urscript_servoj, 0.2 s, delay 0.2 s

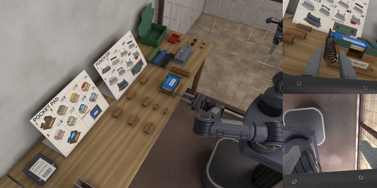R joints -13 -29 -5 105 -23 106 2, 201 -325 353, 0 0 -100, 0 -100 0, 110. L joints 21 82 37 115 -11 -97 134, 563 67 67, 100 1 0, 1 -98 21, 29. Torso joints 494. Base. Camera 342 1005 1196, 32 -55 -77, -86 -50 0
servoj([-0.2192, -0.5060, -0.0870, 1.8251, -0.4043, 1.8513, 0.0373]) # right
rq_move(0) # right
servoj([0.3615, 1.4248, 0.6383, 2.0152, -0.2001, -1.6859, 2.3362]) # left
rq_move(187) # left
set_torso([0.494])
set_base([0.000, 0.000, 0.0000])

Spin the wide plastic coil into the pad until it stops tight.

servoj([-0.2192, -0.5046, -0.0849, 1.8203, -0.4042, 1.8556, 0.0374]) # right
servoj([0.4424, 1.4793, 0.7164, 2.0210, -0.2744, -1.6528, 2.5551]) # left
rq_move(208) # left
set_torso([0.493])
